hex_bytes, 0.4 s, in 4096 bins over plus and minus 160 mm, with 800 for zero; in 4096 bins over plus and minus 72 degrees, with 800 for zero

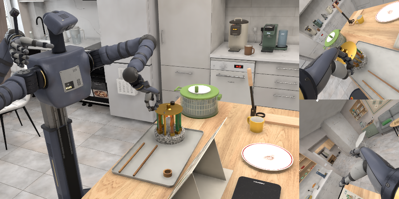R -370 219 959, 92 13 -37, -37 -5 -93, 96, tips 15 -12 123, 21 106 124, 4 106 125, -13 107 122, -28 104 102. L -20 640 1376, 0 100 -1, -81 0 -59, 16, tips 14 -29 124, 23 -56 125, 6 -63 125, -10 -43 56, -22 -42 51. Camera 866, -2 40 92, 100 6 0

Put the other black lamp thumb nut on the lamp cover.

80080080080080080000080080080080080080080080080080080080080080080084457E7ED7FE7FA504FF1800800800800800800800800800800800800800800800
